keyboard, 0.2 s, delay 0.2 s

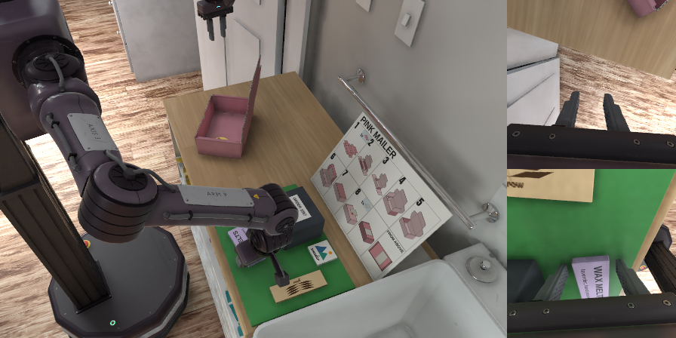R 3 862 499, -17 94 30, -87 0 -49, 69. L -124 707 1271, 1 100 -5, -84 -2 -54, 34. Base. Camera 885, 0 74 67, 100 0 0

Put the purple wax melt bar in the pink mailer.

R> x40
